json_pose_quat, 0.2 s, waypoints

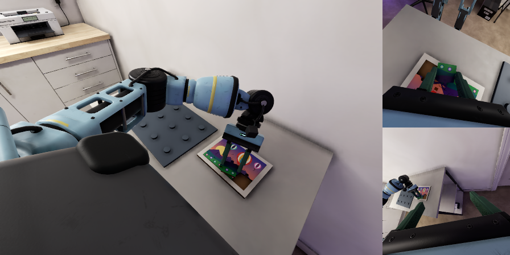R 360 -377 356, 62 46 -64, 31 -89 -34, 110. L 459 155 59, -55 -13 -82, -24 97 1, 45. Base. Head 44 45. Camera 169 57 502, 51 49 -71, 70 -72 0
{"right": {"position": [0.360, -0.377, 0.356], "rotation": [0.222, -0.901, -0.082, -0.364], "gripper": 0.110}, "left": {"position": [0.459, 0.155, 0.059], "rotation": [0.297, 0.116, -0.947, 0.032], "gripper": 0.045}, "base": [0.000, 0.000, 0.000], "head": [0.769, 0.784]}

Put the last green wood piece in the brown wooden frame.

{"right": {"rotation": [0.223, -0.900, -0.082, -0.365]}, "left": {"position": [0.465, 0.121, 0.050], "rotation": [0.298, -0.002, -0.955, -0.002], "gripper": 0.037}}
